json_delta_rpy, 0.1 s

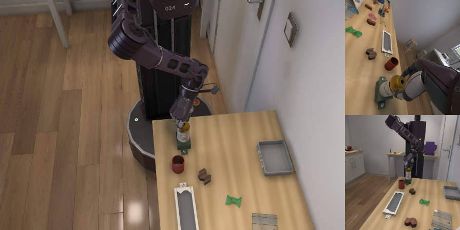R 472 -102 125, -1 1 -100, 64 -76 -1, 19, tips 13 17 104, 12 62 105, 6 36 59, -8 33 52, -18 32 48. Base. Camera 1114 -356 1146, -55 18 -81, 33 94 -1

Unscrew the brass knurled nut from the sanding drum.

{"arm": {"position": {"x": 0.0, "y": -0.9, "z": 0.1}, "rotation": {"roll": 0.2, "pitch": -0.3, "yaw": -12.0}, "grip": 0.21}}
